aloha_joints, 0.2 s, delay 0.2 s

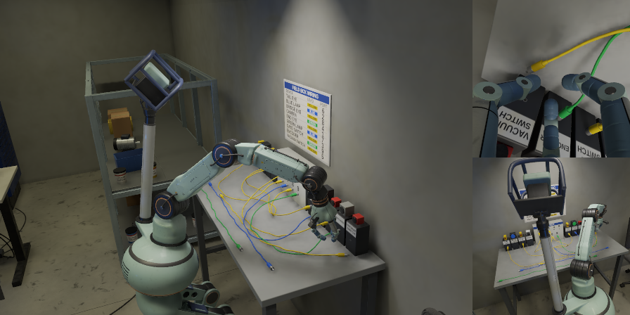R joints 55 36 64 19 63 -144, 410 -509 90, 23 -9 -97, 11 99 -6, 29, tips 0 -23 146, 20 11 146, -20 11 147. Torso joints 149. Base. Camera -449 -1506 937, 41 84 -37, 88 -46 -7
[0.954, 0.624, 1.110, 0.329, 1.100, -2.521, 0.21, 0.000, -0.023, 0.146, 0.020, 0.011, 0.146, -0.020, 0.011, 0.147, 0.149, 0.000, 0.000, 0.000]

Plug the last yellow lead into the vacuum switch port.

[0.899, 0.689, 1.050, 0.260, 1.055, -2.232, 0.20, 0.000, -0.023, 0.146, 0.019, 0.012, 0.146, -0.020, 0.011, 0.146, 0.149, 0.000, 0.000, 0.000]
